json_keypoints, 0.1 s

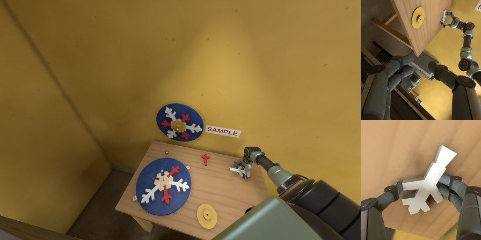R 332 -613 856, 1 0 -100, 98 -19 1, 60, tips 0 -38 145, 12 38 146, -12 39 147. L 154 35 1089, -4 -85 -53, 34 -51 79, 25, tips 0 21 145, 12 -20 147, -12 -20 147. Base. Head -26 39. Camera 128 -39 1690, 70 -34 -63, -44 -90 0
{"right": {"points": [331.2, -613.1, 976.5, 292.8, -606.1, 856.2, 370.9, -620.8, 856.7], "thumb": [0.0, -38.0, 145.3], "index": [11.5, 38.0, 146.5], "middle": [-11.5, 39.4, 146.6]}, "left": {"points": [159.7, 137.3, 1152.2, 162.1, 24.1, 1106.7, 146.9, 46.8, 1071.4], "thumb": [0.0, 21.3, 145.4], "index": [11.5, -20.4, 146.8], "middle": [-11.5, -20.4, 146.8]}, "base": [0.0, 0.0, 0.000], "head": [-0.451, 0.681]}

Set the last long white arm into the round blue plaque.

{"right": {"points": [331.7, -612.5, 986.1, 300.1, -606.8, 866.1, 362.9, -618.3, 866.0], "thumb": [0.0, -22.9, 142.5], "index": [11.5, 25.1, 144.4], "middle": [-11.5, 25.3, 144.6]}, "left": {"points": [160.0, 137.1, 1152.3, 162.5, 23.8, 1106.9, 147.2, 46.6, 1071.3], "thumb": [0.0, 21.2, 145.7], "index": [11.5, -20.8, 146.9], "middle": [-11.5, -20.8, 146.9]}, "base": [-0.1, 0.1, 0.000], "head": [-0.448, 0.681]}
